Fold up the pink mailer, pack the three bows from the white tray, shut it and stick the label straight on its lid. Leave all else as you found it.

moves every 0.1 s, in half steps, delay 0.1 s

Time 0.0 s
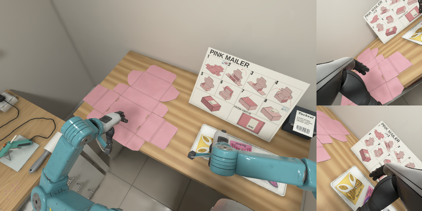C556 R542677321500600500539500592096t515488623i521606624m504606625e602628276 L449664336500600500460500408096t515512623i521394624m504394625e399666280

hold
R500494500e496482497 L500494500
R498478498e495456491 L498478498e504486503
R498458498e494436485 L498460498e504470503
R498450498e493428481 L500452498e502458500
R502452500e493430481 L500452500e498452498
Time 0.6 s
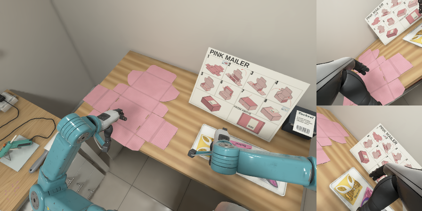C556 R541669321500600500539500592096t515488623i521606624m504606625e601616274 L449657335500600500460500408096t515512623i521394624m504394625e400659280

R502462500e493438483 L500460502e499458496
R502476502e496458489 L502476502e501474496
R500494502e497482495 L502494502e502492500
hold
hold
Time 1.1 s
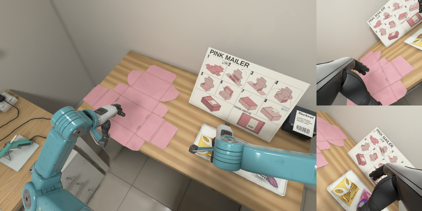C556 R542664321500600500539500592096t515488623i521606624m504606625e600607271 L449652336500600500460500408096t515512623i521394624m504394625e400653280

hold
hold
B500501500
B500506499
B501514498
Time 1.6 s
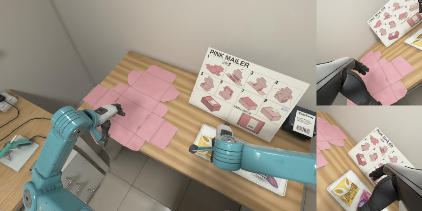C556 R541664322500600500539500592096t515488623i521606624m504606625e600607271 L449651336500600500460500408096t515512623i521394624m504394625e400653280

B501523498
B502531497
B502538495
B502545495
B502551494
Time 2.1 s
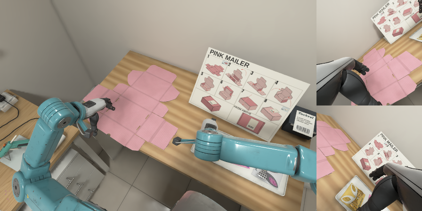C556 R526664329500600500541500591096t515488623i521606624m504606625e583607278 L434651345500600500459500409096t515512623i521394624m504394625e384653290

B503556493
B504560493
B504564493
B504566493
B503567492
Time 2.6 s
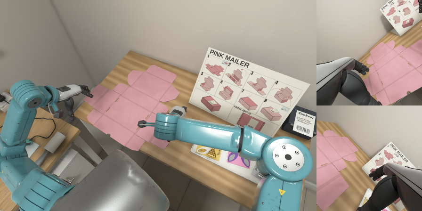C556 R502664343500600500543500590096t515488623i521606624m504606625e561607289 L410652361500600500457500410096t515512623i521394624m504394625e362653305

B503568492
B504568492
B504566492
B504563493
B503559493
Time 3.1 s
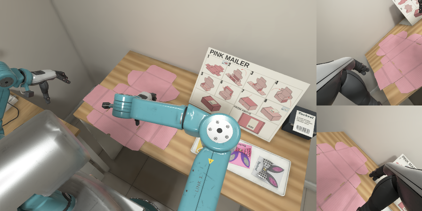C556 R469664362500600500546500589096t515488623i521606624m504606625e524607307 L378652383500600500454500411096t515512623i521394624m504394625e325653331

B503555494
B503550494
B502544495
B502537496
B501530497
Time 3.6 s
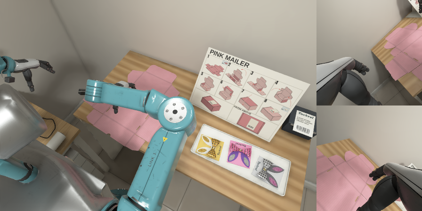C556 R448664375500600500548500588096t515488623i521606624m504606625e502607319 L358652398500600500452500412096t515512623i521394624m504394625e304653347

B501522497
B501514498
hold
hold
hold
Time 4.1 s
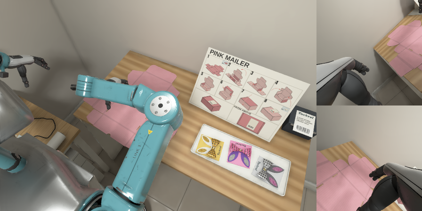C556 R443664378500600500548500588096t515488623i521606624m504606625e496607322 L353652401500600500451500413096t515512623i521394624m504394625e299653351

hold
hold
hold
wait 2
R498502500500500502500
R495504495497502506500
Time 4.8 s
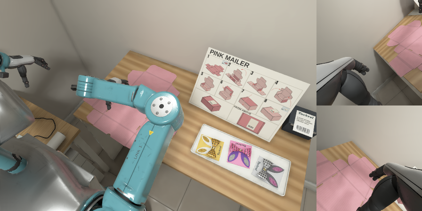C556 R444664378500600500548500588096t515488623i521606624m504606625e497607322 L353652401500600500451500413096t515512623i521394624m504394625e299653351

R490510488492504513500
R484514483489506520500e509508497
R477516478483508528500e513512496
R470516471480512535500e517518495
R463516466475516543500e519522493
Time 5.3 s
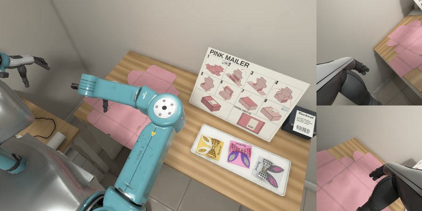C556 R440666374486599492551514585096t515488623i521606624m504606625e498609321 L353652401500600500451500413096t515512623i521394624m504394625e299654351

R456512460470518550500e522526491
R450502457467522555500e524530490
R446492457462526561500e526536488
R444476458457530566500e529540484
R443460462452534571500e531544481
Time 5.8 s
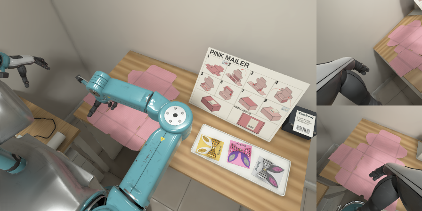C556 R425667363440576474548560565096t515488623i521606624m504606625e504617319 L353652401500600500451500413096t515512623i521394624m504394625e299653351

R450442470447538575500e532546479
R460426481441542576500e532548475
R475412494435544579500e533552469
R492400509430546580500e532552467
R516396527426548581500e532552463
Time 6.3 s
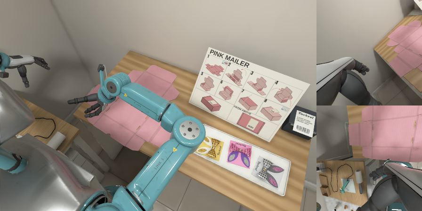C556 R412645357401498488498600505096t515488623i521606624m504606625e514631311 L353651401500600500451500413096t515512623i521394624m504394625e299654351

R540396543422546583500e529552460
R565404559416546582500e527550456
R587418575412546583500e523548455
R605438592407548584500e521542459
R618466610401550583500e516534466
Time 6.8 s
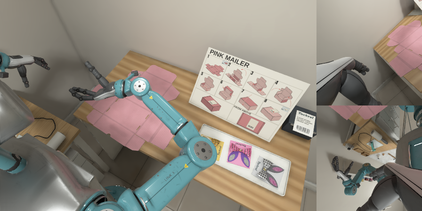C556 R425620371427448545432561461096t515488623i521606624m504606625e520641302 L353651401500600500451500413096t515512623i521394624m504394625e299653351

R617500616400552579500e510524475
R610532607401550571500
R601560589404546566500
R594580570409544564500
R585596550411542561500
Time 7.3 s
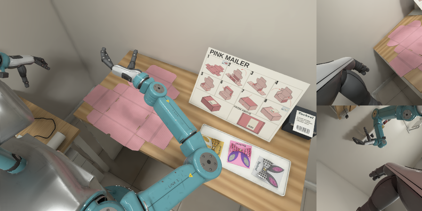C556 R457623401490489599405471487096t515488623i521606624m504606625e523646297 L353651401500600500451500413096t515512623i521394624m504394625e299653351

R576606529414540557500
R565610509418538554500e503508492
R554608491423536548500e501512492
R542602478428534543500
R536590467435532536500
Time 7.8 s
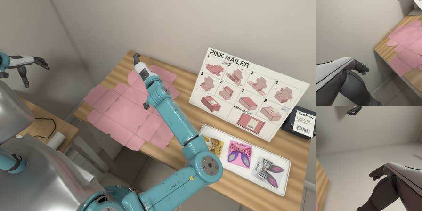C556 R477654406509563577438443554096t515488623i521606624m504606625e523647295 L353652401500600500451500413096t515512623i521394624m504394625e299654351

R531582460443528529500
R527570458447526524500
R523558457454522519500
R519546460461518516500
R516536464468516511500
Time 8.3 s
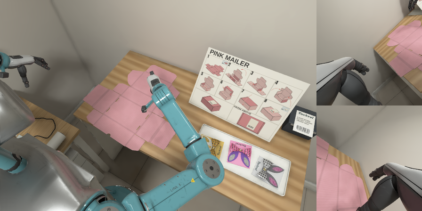C556 R485677393502595531471471591096t515488623i521606624m504606625e525648292 L353652401500600500451500413096t515512623i521394624m504394625e299654351

R511526471476512508500
R507518479483508505500
R504510487489506504500
hold
R500500498498500500500
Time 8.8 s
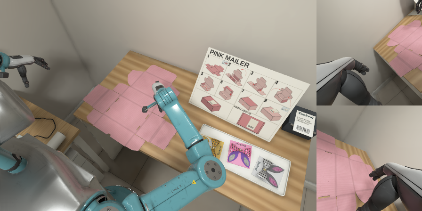C556 R487682387497599514481485597096t515488623i521606624m504606625e525648292 L353652401500600500451500413096t515512623i521394624m504394625e299654351

hold
hold
R510532516 L539520512500510498500
R520564530 L577538527503522496500
R523580536 L596548534503528496500
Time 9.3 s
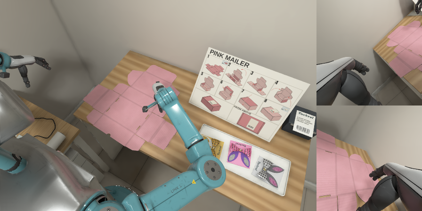C556 R488687388497599513481486597096t515488623i521606624m504606625e523650293 L358654403501600500447500415096t515512623i521394624m504394625e299651353

R521572532 L596548532503528496500
R513544518 L594546531505526495500e520476540
R505516507 L592546531505526495500e543514546
L596546534503526494500
L598548534503528494500
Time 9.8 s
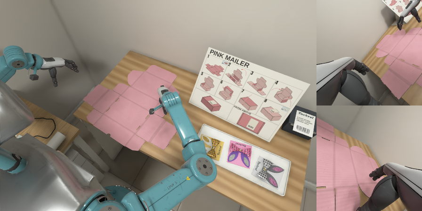C556 R492699394497599513481486597096t515488623i521606624m504606625e520654295 L383667411503600502428504431096t515512623i521394624m504394625e308650364

L598548532505528495500
L596548530505528495500
L596546532505526495500
L596548532503526494500
L594548531503528494500
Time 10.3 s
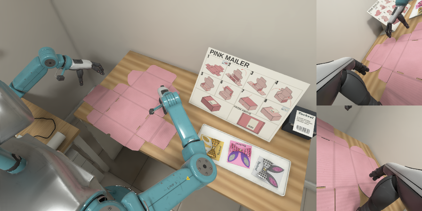C556 R492699394497599513481486597096t515488623i521606624m504606625e520654295 L406678419507600503415508448096t515512623i521394624m504394625e325660372

L590548533505528495500
L579550535505526497500
L565554537505524497500
L548556540505522497500
L534554540503520496500
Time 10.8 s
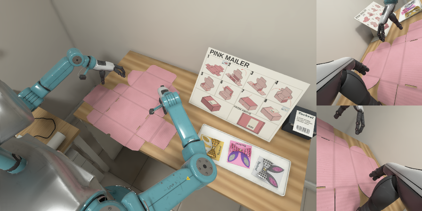C556 R492699394497599514481486597096t515488623i521606624m504606625e520654295 L428691428511599502405512471096t515512623i521394624m504394625e347664377

L520536526503514496500
L507514509
hold
hold
R502522500 L499522504
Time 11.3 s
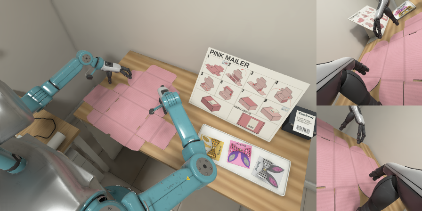C556 R492699394497599514481486597096t515488623i521606624m504606625e520654295 L433699433514599503403514481096t515512623i521394624m504394625e355664378

R504542503 L497542508
R502542502 L497542506
R500530500 L497530504
R500522498 L498522500
R498518498 L498516498
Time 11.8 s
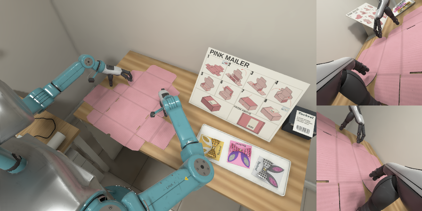C556 R493706394497599514481486597096t515488623i521606624m504606625e518657295 L432706435514599503403514481096t515512623i521394624m504394625e356666377

R491508494 L498508489
R484502487 L496504477
R482502475500498500500 L490502462500496500500
R483502467500494500500 L483502453500494500500
R486502461500492500500t502500500 L478502446500494500500
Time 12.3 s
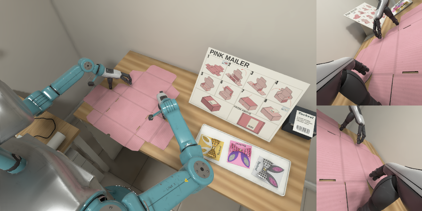C556 R490708391497599513480486597096t514488623i521606624m504606625e519658293 L431708430513599503403514480096t514512623i521394624m504394625e352669374

R487502457500494500500 L477502442498494500500t502501500
R487502457500494500500t502499500 L477502442498492500500
R485504457500492500500 L477502442498492500500t503501500
R488504462t502498500 L480502448500494500500
R491502466500496502500 L485502457500496500500
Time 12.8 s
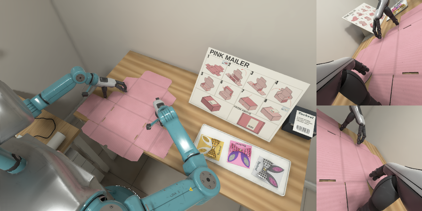C556 R486708381497599513473486595096t515488623i521606624m504606625e523659285 L425708415513599504404514474096t514512623i521394624m504394625e338674367

R493502470 L489502468
R494502477 L494502477
R496502485 L496502485t502500500
hold
hold
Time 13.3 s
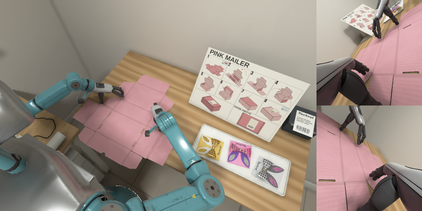C556 R484708374496599513472486595096t516488623i521606624m504606625e525660280 L422708407513599504405513472096t515513623i521394624m504394625e333675364

hold
R496484499500498500500 L497482506496498497500
R490468496500494498500 L492464509492498497500
R474468486497482495500t500499500 L484460510484494497500
R458480473493472495500t499500500 L477468506472490497500t499500500
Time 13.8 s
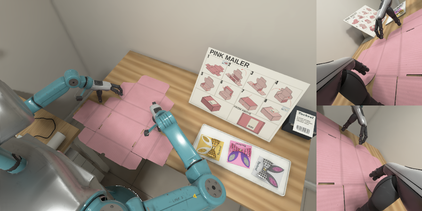C556 R483704373497599513468487594096t517487623i521606624m504606625e525659280 L421704408514599500405513471096t517513623i521394624m504394625e332673365

R447490467493466495500 L473474504466488498500
R445490465491464494500e503480517 L471476503464488498500
R445492463491462492500 L471478503464488496500
R445490463491462492500 L471476505464488496500
R443492462491462494500 L471476505462488498500
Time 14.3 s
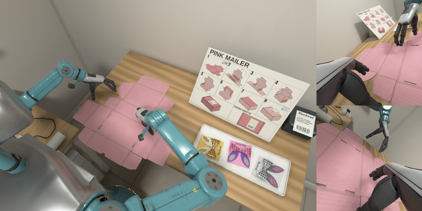C556 R467701362501600504437498577096t516487623i521606624m504606625e526653285 L413696408518593469410503456096t516513623i521394624m504394625e330669368

R443492462491462494500 L471478503462488498500
R445492465491464492500 L471480503464488496500
R443494464491464492500 L471480503464488496500
R443496466491464492500 L471480503464486498500
R442500468491464491500 L475484504464486498500
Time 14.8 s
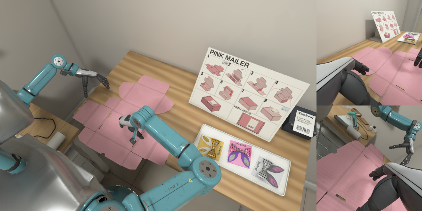C556 R452700353507600497415508551096t516487623i521606624m504606625e522652294 L406690408526577442416489448096t516513623i521394624m504394625e329666370

R440502470494462489500 L481490505464488498500
R437506474494464489500 L487494506462488496500
R437508476496464489500 L493498507462488496500
R441510476496466489500 L495502507464488498500
R449512480498470489500 L497504508464488498500
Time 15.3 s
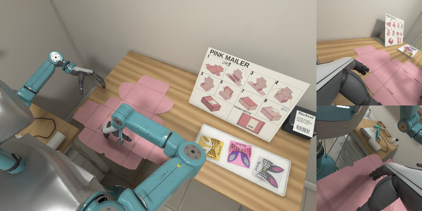C556 R437701345519598497404519520096t516487623i521606624m504606625e511652306 L403687409536553423421472445096t516513623i521394624m504394625e332666371

R458514483497476491500 L497506508464488498500
R471516489499484494500 L497504508464488498500
R483518493498490498500e484502514 L499504508464488496500
R490520496 L499504506464488496500
R498522500500500500500 L497506508464486498500
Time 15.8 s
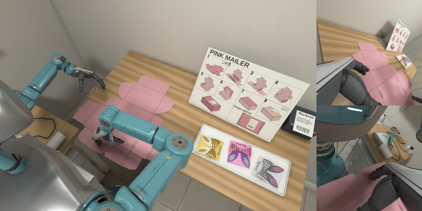C556 R430705343524597499403524506096t516487623i521606624m504606625e505652312 L403687410545526415426458448096t516513623i521394624m504394625e336666372

R500522500 L497504508464486498500
R500524500 L497504506464488498500
R500524498 L497504506464488496500
R500522498m500501500 L497506506464488496500
R502514500 L499512504468490499500
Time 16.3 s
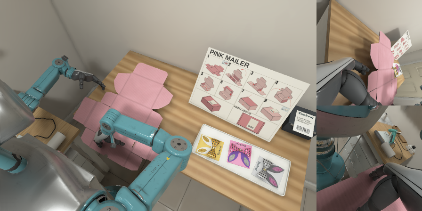C556 R430711342524597499403524507096t516487623i521606624m504606625e504656310 L402687412556493418431442458096t516513623i521394624m504394625e340668373

L502520502471492501500
L510532500477494504500
L519538493483498505500
L534528487487500506500
L548512479489500506500
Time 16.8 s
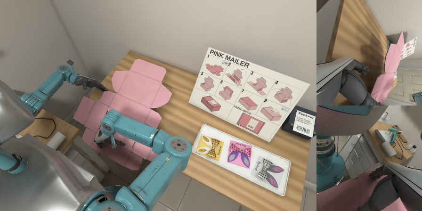C556 R430712343524597499403524507096t516487623i521606624m504607625e504656310 L406694412560479423434432467096t516513623i521394624m504394625e345670373

L554502476491500507500
L557500475491500507500
L557500475491500507500
R500500500 L557500473489498506500
R500494500 L557498475489498504500e510510489
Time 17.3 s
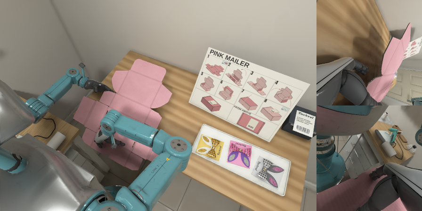C556 R430712343524597499403524507096t516487623i521606624m504607625e504656310 L420694406561476424438426473096t516513623i521394624m504394625e347674369

R502486502500502502500 L553498476491500505500
R505478505501504506500 L533498485
R507474505503506507500
R507474507505508507500
R506474511509510506500
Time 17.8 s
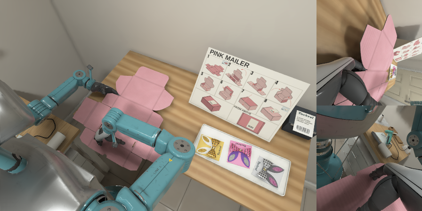C556 R431706344519598500402519511096t516487623i521606624m504607625e507654309 L429694401562474426440423477096t516513623i521394624m504394625e350676368

R511480520517512505500
R512486526524514504500
R513494531530516503500 L500500500
R515496533532518501500
R515498535535518500500
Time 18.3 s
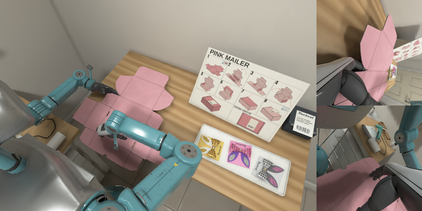C556 R434703351517597517404513526096t516487623i521606624m504607625e511654305 L429694401562474426440423477096t516513623i521394624m504394625e350676368

R514498537535518500500
R515498535535518500500
R515498535536518502500
R513504532535516500500
R512510528533512495500
